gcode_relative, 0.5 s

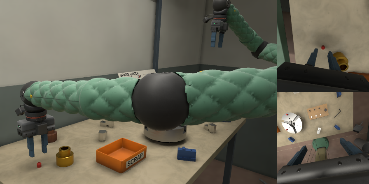R 606 -209 461, 0 0 -100, 0 -100 0, 110. L 920 641 61, 0 -1 -100, -10 -99 1, 34. Base. Camera 208 1048 451, 57 -80 -21, -81 -59 5

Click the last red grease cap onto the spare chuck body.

T1 G91 G1 X-0.7 Y-0.8 Z0.2
T2 G91 G1 X0.3 Y1.4 Z-4.9 A-0.2 B0.1 C-0.5 S33.9
